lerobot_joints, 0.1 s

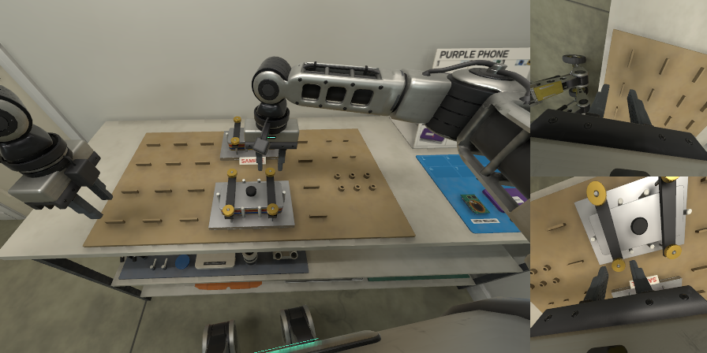R joints 82 27 -88 94 83 -90 -103, 453 -83 110, 0 0 -100, 17 99 0, 39. L joints 92 67 -96 118 89 -86 -47, 383 278 133, 1 0 -100, 99 -14 1, 33. Torso joints 365. Base. Head -10 50. Camera 116 -13 474, 63 -11 -77, -17 -99 0
{"right_j1.pos": 82.4, "right_j2.pos": 27.2, "right_j3.pos": -87.5, "right_j4.pos": 94.0, "right_j5.pos": 83.5, "right_j6.pos": -89.5, "right_j7.pos": -103.4, "right_grip.pos": 35, "left_j1.pos": 92.5, "left_j2.pos": 66.9, "left_j3.pos": -96.3, "left_j4.pos": 117.9, "left_j5.pos": 88.5, "left_j6.pos": -85.9, "left_j7.pos": -47.0, "left_grip.pos": 30, "t1.pos": 365.2, "forward.pos": 0.0, "left.pos": 0.0, "turn_left.pos": 0.0, "pan.pos": -9.7, "tilt.pos": 49.9}

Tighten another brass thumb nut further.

{"right_j1.pos": 82.5, "right_j2.pos": 27.3, "right_j3.pos": -89.3, "right_j4.pos": 93.8, "right_j5.pos": 83.0, "right_j6.pos": -87.6, "right_j7.pos": -130.0, "right_grip.pos": 35, "left_j1.pos": 92.5, "left_j2.pos": 66.9, "left_j3.pos": -96.3, "left_j4.pos": 117.9, "left_j5.pos": 88.5, "left_j6.pos": -85.9, "left_j7.pos": -47.0, "left_grip.pos": 30, "t1.pos": 365.1, "forward.pos": 0.0, "left.pos": 0.0, "turn_left.pos": 0.0, "pan.pos": -9.7, "tilt.pos": 49.9}
